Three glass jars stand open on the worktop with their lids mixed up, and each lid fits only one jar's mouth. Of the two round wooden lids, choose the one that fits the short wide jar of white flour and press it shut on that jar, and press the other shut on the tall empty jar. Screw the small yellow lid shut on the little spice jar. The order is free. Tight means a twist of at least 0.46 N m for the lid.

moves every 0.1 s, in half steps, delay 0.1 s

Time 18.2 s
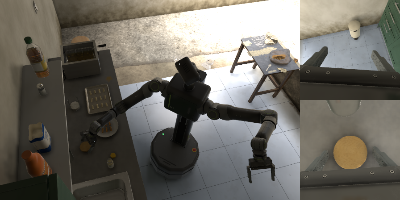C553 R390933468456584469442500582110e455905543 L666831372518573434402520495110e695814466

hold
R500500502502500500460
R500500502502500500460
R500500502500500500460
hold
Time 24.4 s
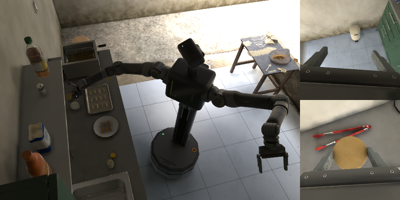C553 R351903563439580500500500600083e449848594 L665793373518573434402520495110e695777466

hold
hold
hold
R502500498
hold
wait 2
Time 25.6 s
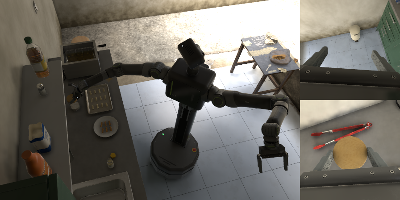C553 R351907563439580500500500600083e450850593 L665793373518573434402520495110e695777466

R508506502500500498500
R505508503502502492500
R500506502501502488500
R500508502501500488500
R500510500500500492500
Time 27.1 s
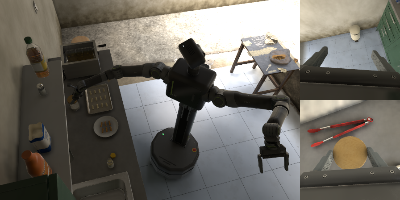C553 R352910563446584501500499600083e448851588 L666794373518573434402520495110e695777466

R500504502
R502502502
R502500502
hold
R502498502
hold
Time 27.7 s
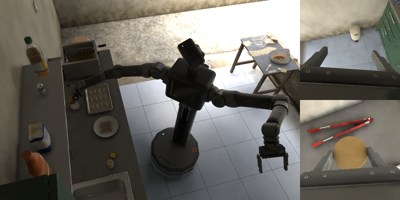C553 R352909563446584501500499600083e448851589 L665793373519573434402520495110e695776466

hold
R502500500
R502504500500500500520
hold
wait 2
R502502502
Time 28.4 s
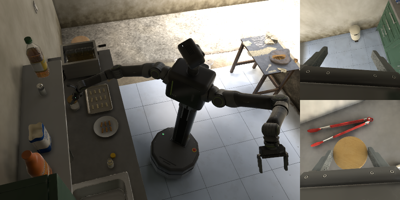C553 R352910563446584501500499600102e448851588 L665793373518573434402520495110e695776466

hold
R502500502
hold
hold
R506482501
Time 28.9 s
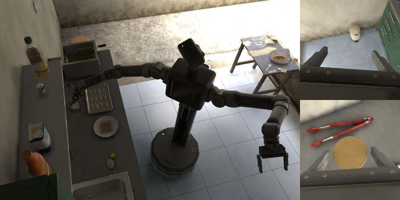C553 R352910563447585501500499600103e448851588 L665793373518573434402520495110e695777466

R515462497500498500500
R531458480502494498500
R546464457507488497500
R557476434511480496500
R564486420513474497500
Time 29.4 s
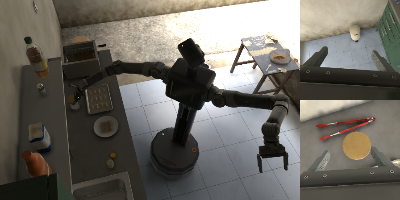C553 R361900554448585500491494599103e449846596 L666793373518573434402520495110e695777466

R567494414515470497500
R569498415516466499495
R569504415516462499500
R569508415516458499486
R567512414518456500500
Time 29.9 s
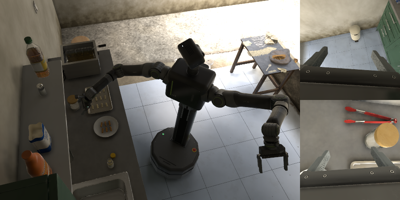C553 R380900529449586496458480589098e451855591 L665793373519573434402520495110e695776466

R567516414521454498483
R567518414521452496500
R569518416524450495491
R571522417524450491500
R571524417523450487500
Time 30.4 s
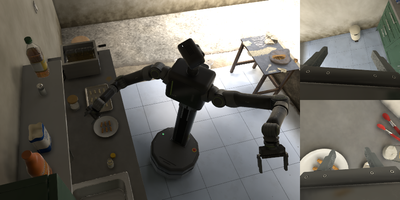C553 R399904505456589493423466554072e457871573 L666793373519573434402520495110e695777466

R571526417524448483500
R572528419525448481500
R572528419521450478500
R572528421517450477497
R572528421515452477497
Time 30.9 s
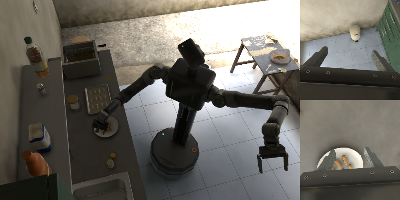C553 R419912482477597495403477503072e465880546 L666793372518573434402520495110e695777466

R572530421513456478500
R570530421510460480497
R568530422508464481500
R562528427503468486500
R557526434500474490500
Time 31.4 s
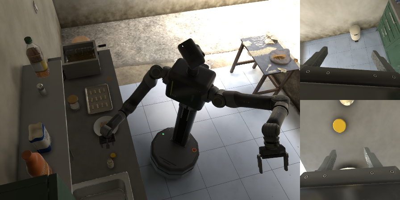C553 R438920460496600500406496465069e475879523 L666794372518573434402520495110e695777466

R543520452502482492500
R527512469501490496500
R513506486
hold
R497502503498500500500
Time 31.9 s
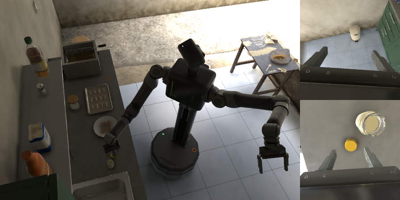C553 R445923452500600500410500457069e479877516 L666794372518573434402520495110e695777466

hold
R499504504500500500494
R497522503
R497540503500500500489
R497546503
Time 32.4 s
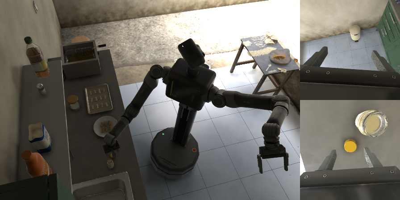C553 R445927452500600500410500457069e480877516 L666794372518573434402520495110e695777466

R497544503498500500487
R497540503
R500534502
R502518502
hold
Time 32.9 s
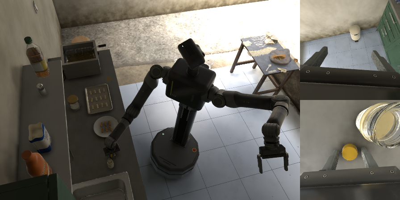C553 R444936452500600500410500457056e481878516 L666793372518573434402520495110e695777466

L501502506
R500502502500500500460
R500502502500500500460
R500500502500500500460
hold
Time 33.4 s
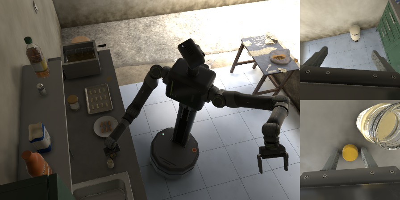C553 R444937452500600500410500457040e481878516 L666794372518573434402520495110e695777466

R500502502500500500460
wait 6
R499502504
R497502505
hold
hold
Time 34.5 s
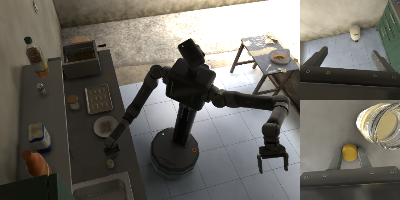C553 R444937452500600500410500457038e480878516 L666794372518573434402520495110e695777466

hold
R500482502500484500500
R500460502500466500500
R500440502500454500500
R500430500500448500500
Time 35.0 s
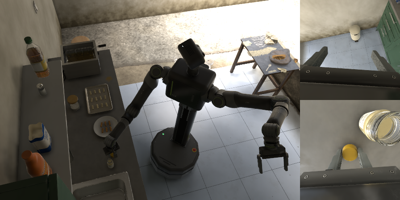C553 R444928452500600500422500438038e479878516 L666794372518573434402520495110e695777466

R499428496498442500500
R497432493498436500500
R496438489500434500500
R497444485500432500500
R498448481500432500500
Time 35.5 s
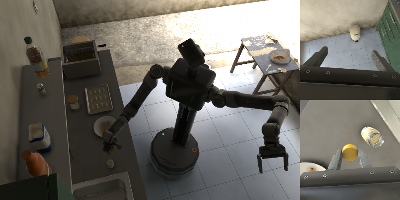C553 R443910449500600499472499404038e476872513 L666794372518573434402520495110e695777466

R495452474500432502500
R494460462500436500500
R494472452502440500500
R493498447500448500500
R494522450500454500500
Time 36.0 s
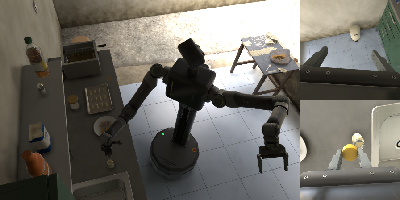C553 R442901437501600500530500405038e475859501 L666794372518573434402520495110e695777466

R496532469500460502500
R498530489498468502500
R500520500498482500500
hold
R499500504
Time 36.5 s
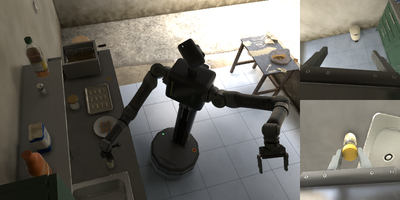C553 R442907433500600500552500415038e476855497 L666793372518573434402520495110e695777465

hold
hold
hold
R501508504494500509500
R505514505488500518500
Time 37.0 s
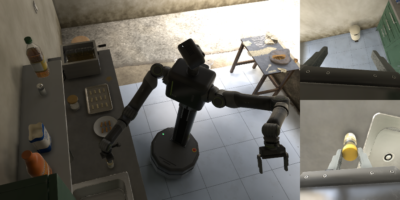C553 R442907432497600499552500415038e477858498 L666794372518573434402520495110e695777465

R507518508488502520500
R505514505488502520500
R505514503493500513500
R502514502497500505500
R496512501
